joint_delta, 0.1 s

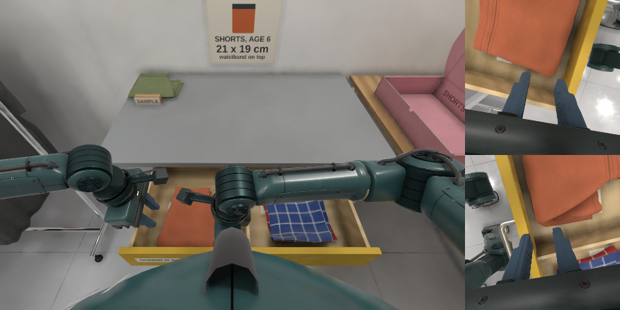R joints 62 18 -92 113 53 -84 5, 328 24 814, 12 14 -98, 99 1 12, 27. L joints 72 61 -98 126 67 -64 -22, 357 190 830, 11 -19 -98, -99 -1 -11, 32. Torso joints 390. Base. Head 0 48. Camera 108 0 1316, 67 0 -74, 0 -100 0

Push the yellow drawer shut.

R493516481551479470539500 L523541495505532503458500 B500500500
